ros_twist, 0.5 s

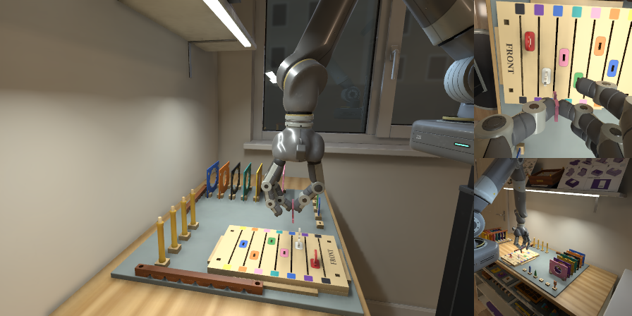R 499 47 132, 0 0 -100, 97 -24 0, 0, tips 0 -8 174, 30 37 178, 0 14 176, -30 37 178. Base. Camera 652 612 361, -3 -98 -21, -100 3 1

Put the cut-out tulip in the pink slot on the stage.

twist: {linear: {x: 0.052, y: 0.086, z: -0.039}, angular: {x: 0.00, y: 0.00, z: 0.00}}
gripper: {position: 0.000}
thumb: {thumb_x: 0.000, thumb_y: 0.000, thumb_z: 0.000}
index: {index_x: 0.000, index_y: 0.000, index_z: 0.000}
middle: {middle_x: 0.000, middle_y: 0.000, middle_z: 0.000}
ring: {ring_x: 0.000, ring_y: 0.000, ring_z: 0.000}
cmd_vel: {linear: {x: 0.000, y: 0.000}, angular: {z: 0.000}}
